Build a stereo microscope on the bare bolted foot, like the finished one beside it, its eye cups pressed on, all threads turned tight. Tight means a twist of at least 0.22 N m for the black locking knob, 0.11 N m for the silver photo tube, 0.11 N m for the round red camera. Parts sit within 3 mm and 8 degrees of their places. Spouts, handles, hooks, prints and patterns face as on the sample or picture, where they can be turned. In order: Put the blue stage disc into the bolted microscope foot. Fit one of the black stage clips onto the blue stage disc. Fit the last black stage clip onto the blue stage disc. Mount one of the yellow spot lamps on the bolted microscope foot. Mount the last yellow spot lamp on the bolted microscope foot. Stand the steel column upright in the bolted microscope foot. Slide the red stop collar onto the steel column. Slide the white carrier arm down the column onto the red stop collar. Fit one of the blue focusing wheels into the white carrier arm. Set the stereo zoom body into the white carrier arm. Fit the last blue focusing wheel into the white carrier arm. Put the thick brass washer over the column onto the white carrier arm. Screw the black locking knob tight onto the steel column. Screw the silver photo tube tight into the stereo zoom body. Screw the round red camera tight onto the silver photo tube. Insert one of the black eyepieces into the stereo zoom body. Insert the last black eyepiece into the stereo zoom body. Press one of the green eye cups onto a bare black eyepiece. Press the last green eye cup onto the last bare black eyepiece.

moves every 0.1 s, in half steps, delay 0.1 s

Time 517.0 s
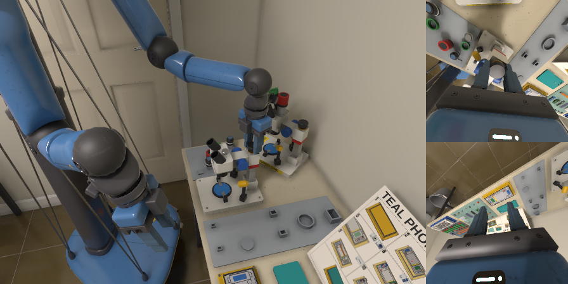C541 R474630326532595496513500599044e402607377 L528653418502600499542499409032e458591460

L500496500503602500500
L499496501503594500500
L499496501501558499500
L500496503500520500500
hold
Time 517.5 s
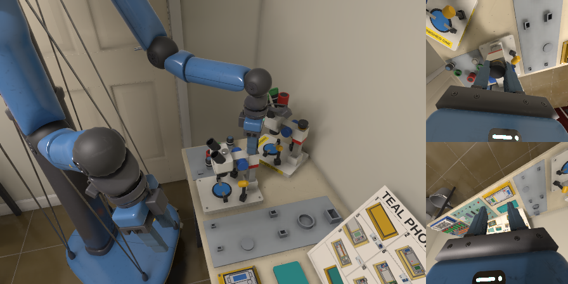C541 R474630326532595496513500599044e402607377 L528653418502600499471500404032e458591460

hold
L500496500500500500510
L500496500500500500508
hold
hold
L499498501
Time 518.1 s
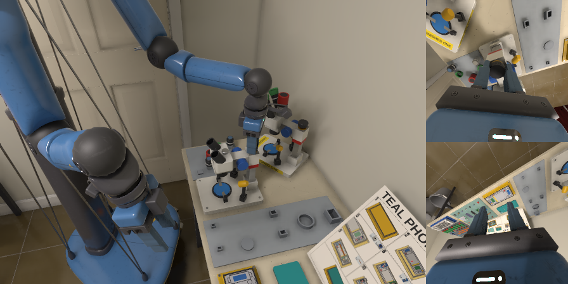C541 R474629326532595496513500599044e402607377 L528653418502600499469500405040e458591460

hold
L499502501500492500500
L500500500500456500500
L500500500499418501500
L499500499499402501500
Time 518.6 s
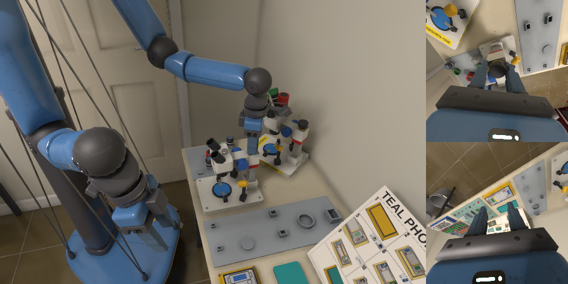C541 R474630326532595496513500599044e402607377 L528653419502600500492500400040e458591460

L499500501499400501500
L500498500497400500500
L500500500497398500500
L499500499499398501500
L499500501499398501500
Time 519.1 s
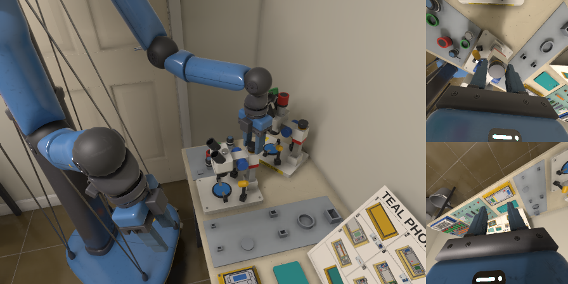C541 R474629326532595496513500599044e402607377 L528653419502600499578498437040e458591460

L500498500499398501500
L500500500499398501500
L500500500499400501500
L500498500499400501500
L500498500497398500500
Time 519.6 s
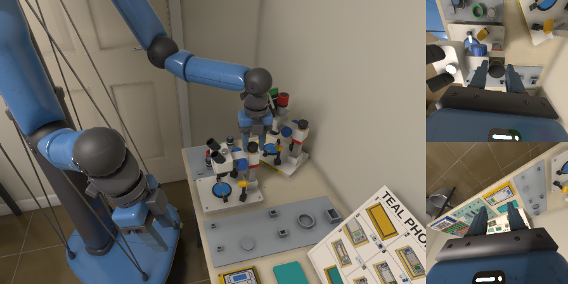C541 R474629326532595496513500599044e402607377 L528653419502600499596499528040e458591460

L500500500499398499500
L499500501499398501500
L500498500499398501500
L500500500499398501500
L500500500497398500500
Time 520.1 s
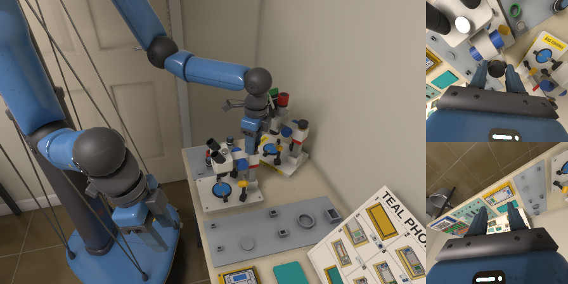C541 R474629326532595496513500599044e402607377 L528653419502600500530500595040e458591459

L500500500497398500500
L499500501499398501500
L499498501499398501500
L500498500497400500500
L500500500497400500500
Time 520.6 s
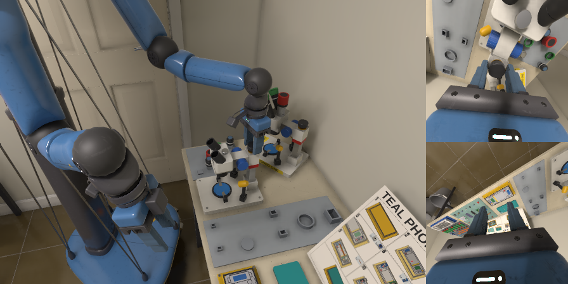C541 R474629326532595496513500599044e402607377 L528653419502600499438502578040e458591460

L500500500499398501500
L500500500499398501500
L500498500500398500500
L499500501500398500500
L500500500497398500500
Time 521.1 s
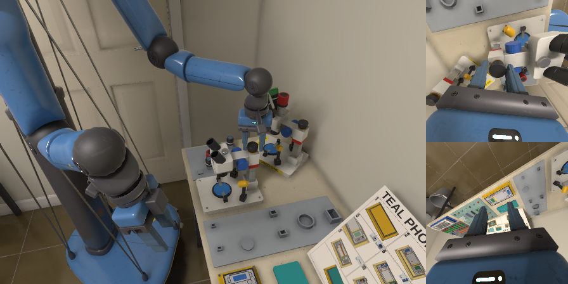C541 R474629326532595496513500599044e402607377 L528653419502600500400502493040e458591459

L500500500497398500500
L500498500497406500500
L500498500500442500500
L499500501500480500500
L499500499
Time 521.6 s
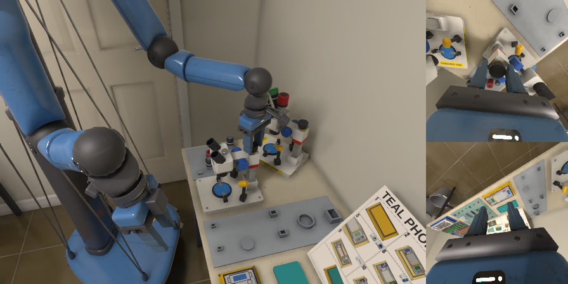C541 R474629326532595496513500599044e402607377 L528653419502600500432501427040e458591460

L500500500500500500460
hold
hold
hold
hold
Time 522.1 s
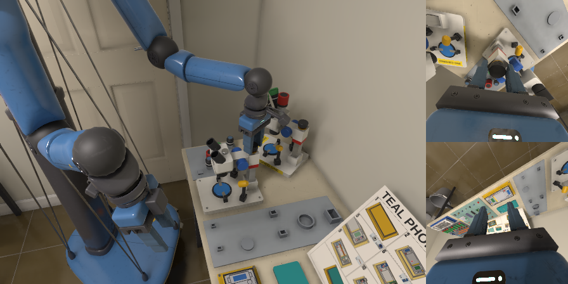C541 R474629326532595496513500599044e402607377 L528653419502600500432501427036e458591459

hold
L500498500500508500500
L500498500500546500500
L500498500501586499500
L500498500501604499500
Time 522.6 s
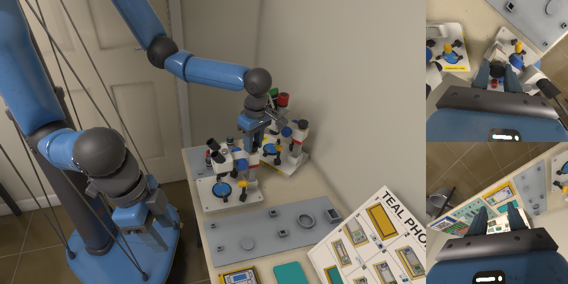C541 R474630326532595496513500599044e402607377 L528653419502600500411502454032e458591460

L500498500503606500500
L500498500503606500500
L501498501501608501500
L501498501501608501500
L499498501503606500500
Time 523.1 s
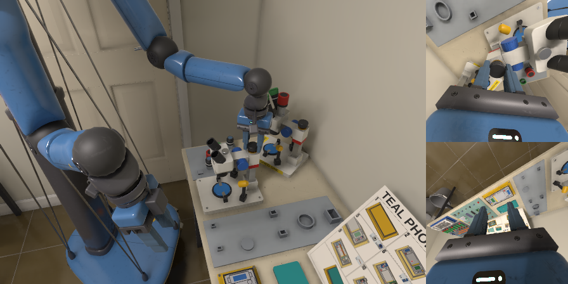C541 R474629326532595496513500599044e402607377 L528653418502600500415502552032e458591460

L499498501503606500500
L499498501503608500500
L501498501503608500500
L501498501503608500500
L501498501503608500500
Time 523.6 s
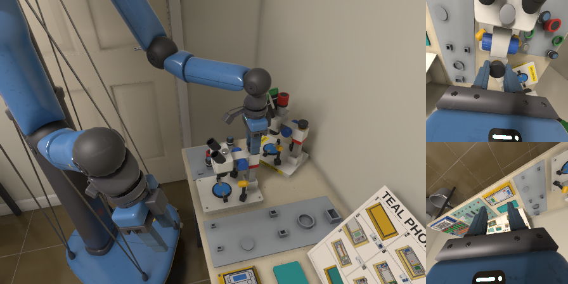C541 R474629326532595496513500599044e402607377 L528653418503600499489501599032e458591460

L499498501503606500500
L499498501503606500500
L501498501503608500500
L501498501503608500500
L499498501503608500500
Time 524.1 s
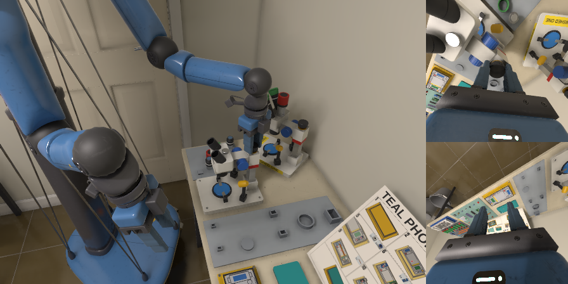C541 R474629326532595496513500599044e402607377 L528653418502600499579499561032e458591460

L499498501503608500500
L500498500503608500500
L500498500503608500500
L499498501501608499500
L499498501501608499500
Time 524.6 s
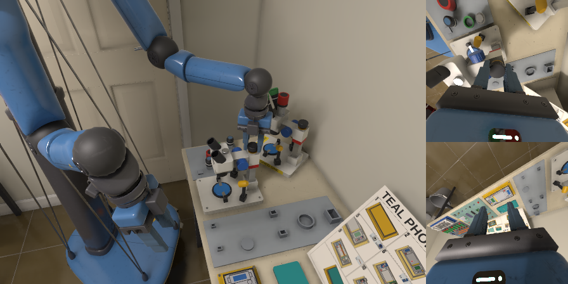C541 R474629326532595496513500599044e402607377 L528653418502600499594498465032e458591459

L500498500501610499500
L500498500503610500500
L499498501503604500500
L499498501501566499500
L497498500500528500500
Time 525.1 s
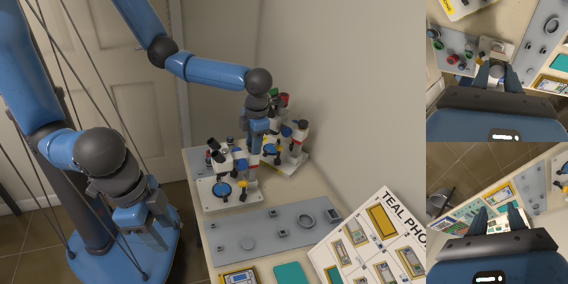C541 R474630326532595496513500599044e402607377 L528653419502600499525499403033e458591460

hold
L499498501
L499498501500504500510
L499498501500502500509
hold
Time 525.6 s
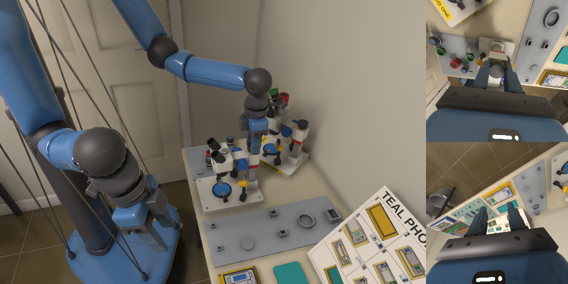C541 R474630326532595496513500599044e402607377 L528653419502600499522499402035e458591460

hold
hold
hold
L500478500
L497454503500498500500
L491442514500486500500
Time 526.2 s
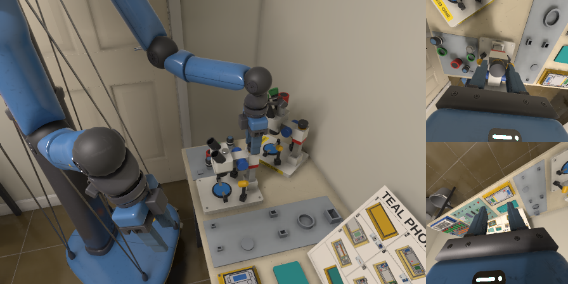C541 R474630326532595496513500599044e402607377 L528649419502600499521499402042e458591460

L484446530501470501500
L479474547501458501500
L474510556499450501500
L476538555499442501500
L480550545499434501500
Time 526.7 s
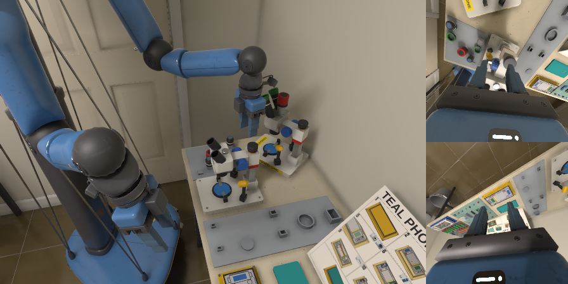C541 R474629326532595496513500599044e402607377 L523644430502600499555498416042e451597467

L484556535500430503500
L487556527501430501500
L487556524500430500500
L489560523500430500500
L490570521500430500500
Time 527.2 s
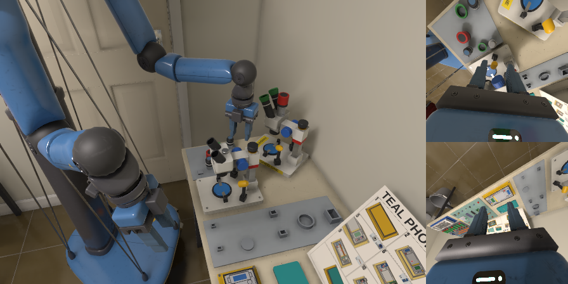C541 R474629326532595496513500599044e402607377 L519658438501600500592499462042e446600471

L490580521500432500500
L493584518499442501500
L496582513499454501500
L497566506500472500500
L499544501501488499500
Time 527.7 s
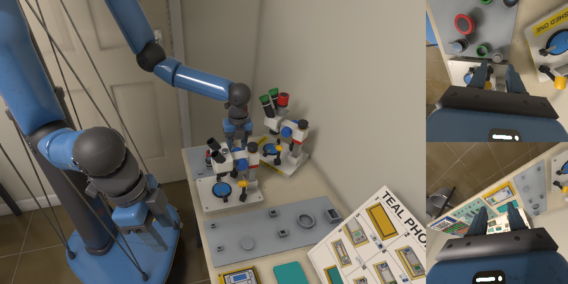C541 R474629326532595496513500599044e402607377 L517680443500600499598500519042e446600473

L500520500
L499504499500500500500
hold
hold
hold
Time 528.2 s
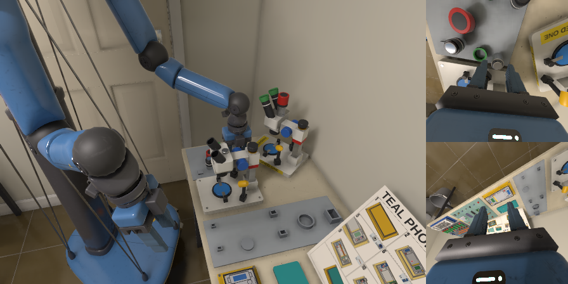C541 R474629326532595496513500599044e402607377 L517686443500600500597500524042e447599472

L501516499
L501530499
L501532499
L501526499
L500516500
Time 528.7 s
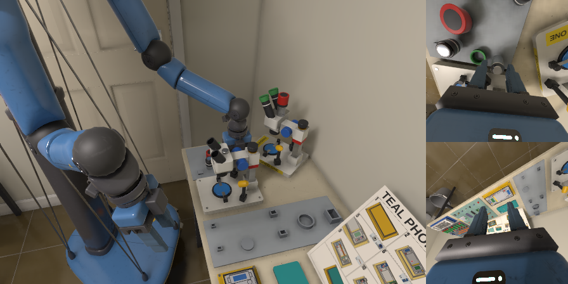C541 R474629326532595496513500599044e402607377 L517692443500600500597500524042e451597470

hold
hold
L500498500500500500460
L500500500500500500460
L500500500500500500460
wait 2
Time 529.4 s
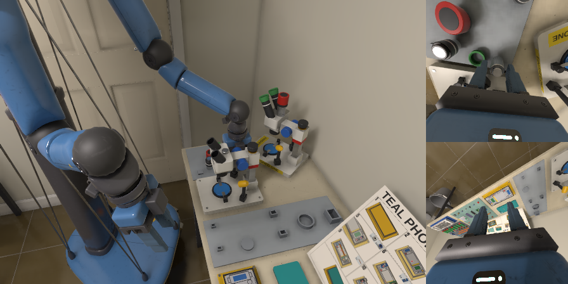C541 R474629326532595496513500599044e402607377 L517693443500600500597500524029e452597470

L499498501500500500471
hold
L500500500
hold
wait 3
L500478500500496500500
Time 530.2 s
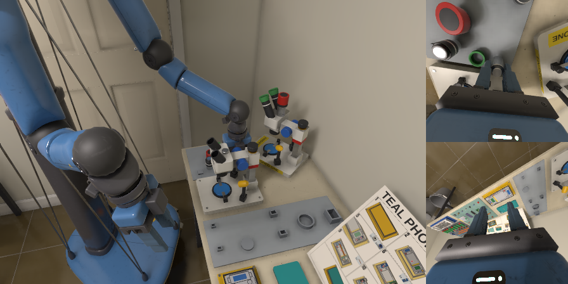C541 R474629326532595496513500599044e402607377 L517693443500600500597500524028e452597470

L499456499500490500500
L497434497500482500500
L499418496500472500500
L497408492500458500500
L496406487500448500500
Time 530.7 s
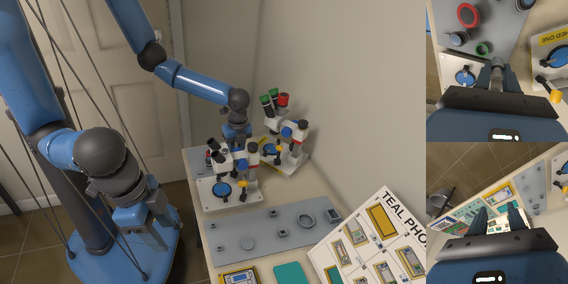C541 R474629326532595496513500599044e402607377 L517676442500600500591500541028e444601473

L494412483500440500500
L492418480500436500500
L490426476500436500500
L489432472500436500500
L487434467500436500500
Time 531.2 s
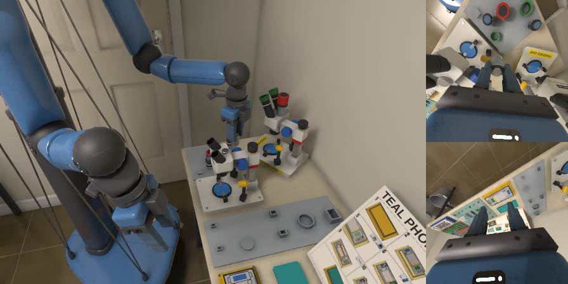C541 R474629326532595496513500599044e402607377 L515656437501600500558499581028e442601472

L486436460500436500500
L482436450499438501500
L478438441497440500500
L475450435499450499500
L476466436500462500500
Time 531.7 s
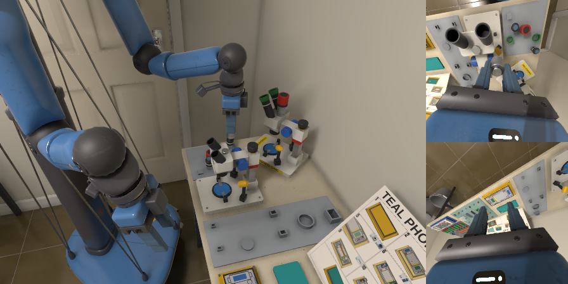C541 R474629326532595496513500599044e402607377 L509636423502600500497500600028e444599465

L482496450500472500500
L487522467500480500500
L493534484499488501500
L499532496497494500500
L500520500
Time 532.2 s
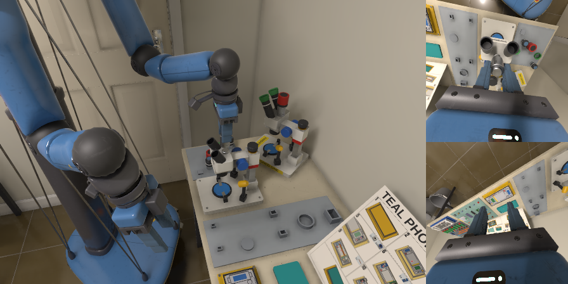C541 R474630326532595496513500599044e402607377 L506639413501600500477500597028e444598462

hold
hold
hold
hold
L501504501
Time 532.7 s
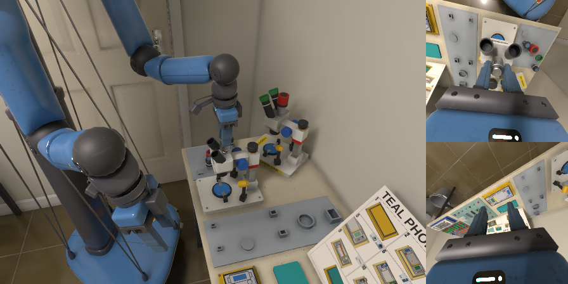C541 R474629326532595496513500599044e402607377 L506641413502600500476501597028e443599462

L503510503
L501512501
L500510500
L500510500
L500510500
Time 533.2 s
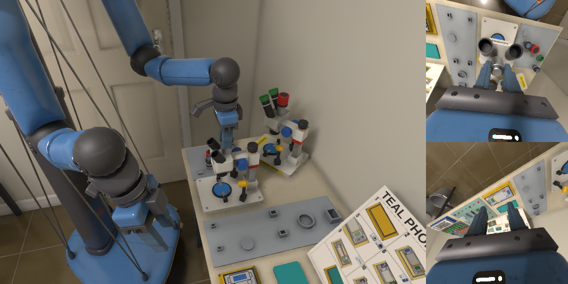C541 R474629326532595496513500599044e402607377 L506644413502600500477501597028e443599462

L500506500
hold
L501506501500500500500
hold
L500506503500506500500
L500506503501542499500
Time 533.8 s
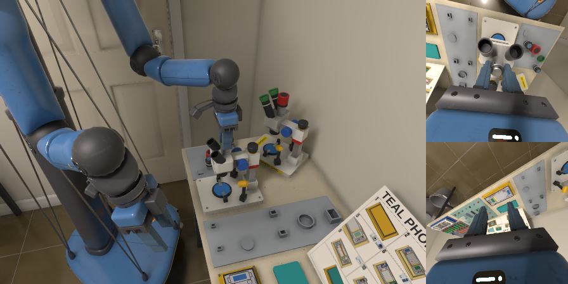C541 R474629326532595496513500599044e402607377 L506644413502600499477501597028e443599462

L501506501503580500500
L501506501503596500500
L500506503501600499500
L500506503501602499500
L500506503503602500500
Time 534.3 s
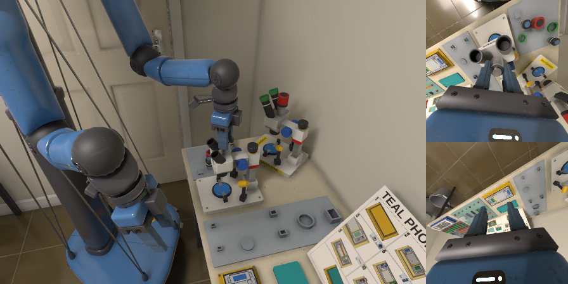C541 R474629326532595496513500599044e402607377 L506644413503600499552499585028e443599462

L500506503503602500500
L500506503503602500500
L500506503503600500500
L501506501503600500500
L501504501503602500500
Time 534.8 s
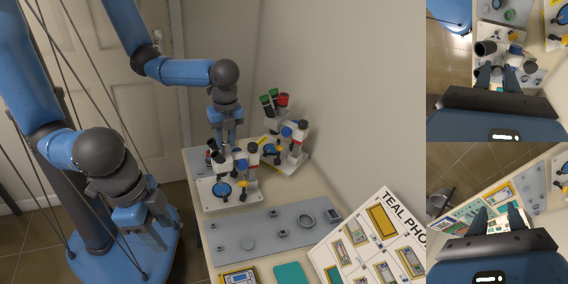C541 R474629326532595496513500599044e402607377 L506644413502600499600498507028e443599462

L501504501501602499500
L501504501501600499500
L503504503501602499500
L503504503501602499500
L501504501503602497500
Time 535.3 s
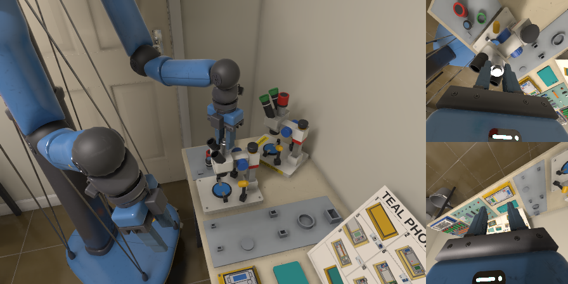C541 R474629326532595496513500599044e402607377 L506644413501600500562499422028e444599462

L501504501503600497500
L501504501501600499500
L501504501501602499500
L501504501501596499500
L501504501500558500500
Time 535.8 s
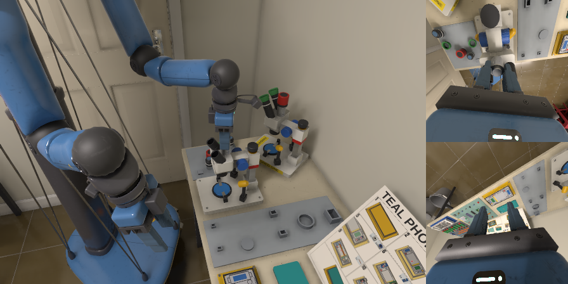C541 R474629326532595496513500599044e402607377 L506644413502600500473501404028e443599462

L501504501500520500500
hold
hold
L501504501500502500510
L501504501500502500508
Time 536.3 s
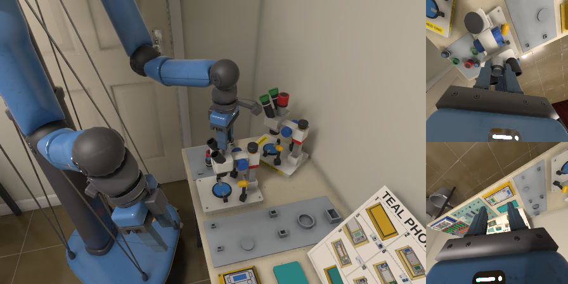C541 R474629326532595496513500599044e402607377 L506644413502600500457501410028e443599462

hold
hold
L500500500497474500500
L500500500497430500500
L500500500497402500500
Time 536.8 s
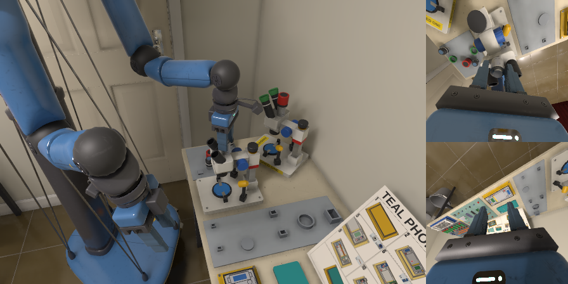C541 R474629326532595496513500599044e402607377 L506645413502600500480500402036e443599462

L500498500497394500500
L500498500499392501500
L500500500499390501500
L500500500497390500500
L500500500497390500500
